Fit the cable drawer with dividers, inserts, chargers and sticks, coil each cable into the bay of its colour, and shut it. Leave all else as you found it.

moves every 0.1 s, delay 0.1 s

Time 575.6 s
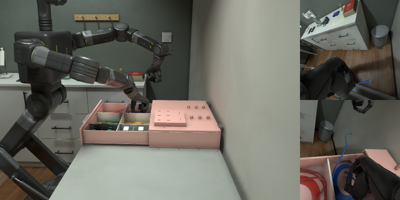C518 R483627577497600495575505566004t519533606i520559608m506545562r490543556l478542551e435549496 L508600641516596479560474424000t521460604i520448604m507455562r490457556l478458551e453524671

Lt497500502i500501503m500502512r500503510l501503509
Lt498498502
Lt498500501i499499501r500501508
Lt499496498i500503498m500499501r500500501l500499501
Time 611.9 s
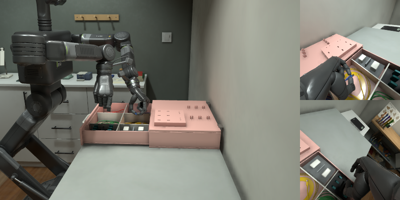C518 R455591507499596526506526404015t518526607i517568608m506544574r490540566l479539559e401526463 L482613543474590466415495552000t518465607i519445608m507455563r489457556l478458551e458536646

L503501556505519496500e496500547
L501506552505520496500
L499512542508521494500
L497518530510520491500
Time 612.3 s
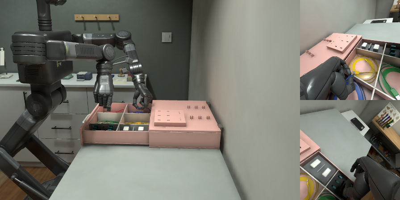C518 R455591507499596526506526404015t518526607i517568608m506544574r490540566l479539559e400526463 L483614562473593477428496569000t518465607i519445608m507455563r489457556l478458551e457536660

L497521517512517486500
L496523509513512483500
L497519503512509483500
L498513501509506487500
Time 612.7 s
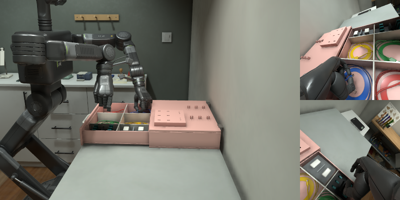C518 R456591507499596526506526404015t518526607i517568608m506544574r490540566l479539559e400526463 L483622572486599496444495583000t518465607i519445608m507455563r489457556l478458551e457537660

L498507501505503492500
L499503502502501496500
hold
hold
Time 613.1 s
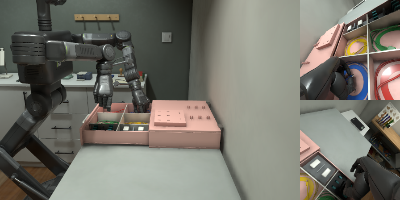C518 R455591507499596526506526404015t518526607i517568608m506544574r490540566l479539559e400526463 L483626572498600505448495585000t518465607i519445608m507455563r489457556l478458551e458536657

hold
Lt500494498i501509494
Lt500498499i500503498
Lt500501500i501500500
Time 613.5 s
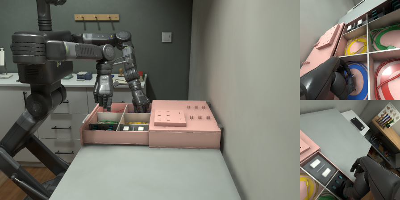C518 R455591507499596526506526404015t518526607i517568608m506544574r490540566l479539559e400526463 L483626572499600506448495585000t518466607i519445608m507455563r489457556l478458551e458536657

Lt500501500i500499500
Lt500502500i500498500
Lt500503500i500497500
Lt500505500i500492500m500500502r500501501l500501501
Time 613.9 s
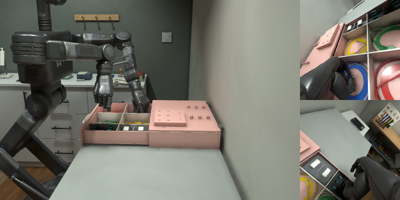C518 R456591507499596526506526404015t518526607i517568608m506544574r490540566l479539559e400526463 L483626572499600505448495585002t518467607i519444608m507455563r489457556l478458551e458536657

Lt500506501i499492500m500501506r500500503l501503503
Lt500504500m500500506r500502506l501502506
Lt500500499m500500506r500501503l501501504
Li499499500m500500505r501502504
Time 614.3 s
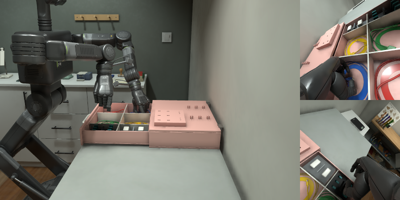C518 R455591507499596526506526404015t518526607i517568608m506544574r490540566l479539559e400526463 L483626572499600505448495585013t518474607i518435608m507456569r490459560l478460555e458536657

Lm500501504r501502504l500500502
L499498501
L499493501501500501500r500500502
L499485501502500502500m500500501r499499502l501501502
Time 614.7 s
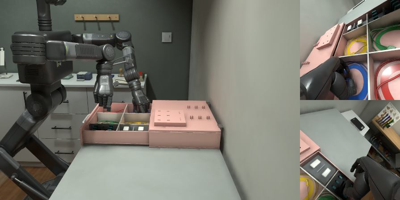C518 R455591507499596526506526404015t518526607i517568608m506544574r490540566l479539559e400526463 L483626572499600505448495585012t518472606i517434608m507457573r491461564l478460557e458536657

L499474500504499503500
L497465501505498504500e498470493
L493462502505494505500l500500501
L489464505505489504500
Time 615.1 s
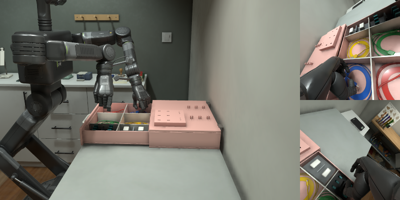C518 R456591507499596526506526404015t518526607i517568608m506544574r490540566l479539559e400526463 L483618572495599510447489584011t518472606i517434608m507457574r490460566l479461559e457529655

L482471507503481503500
L477475509501476501500
L473479510500473501500
L473481511500472500500
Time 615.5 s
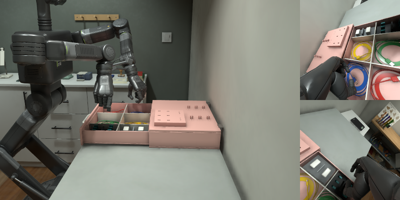C518 R455591507499596526506526404015t518526607i517568608m506544574r490540566l479539559e400526463 L476606575488599512431483570011t518472606i517434608m507457574r490460566l479461560e455517656

L474483510500473500500e494481496
L476485509500475500500e494481494
L481488506500481500500e496487494
L487491505500488500500e497491496
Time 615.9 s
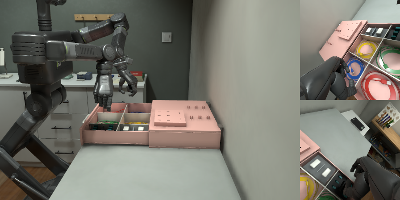C518 R455591507499596526506526404015t518526607i517568608m506544574r490540566l479539559e400526463 L466599578485599507410483541011t518472606i517434608m507457574r490460566l479461560e453510655

L493496503500494501500e499497497
hold
hold
hold
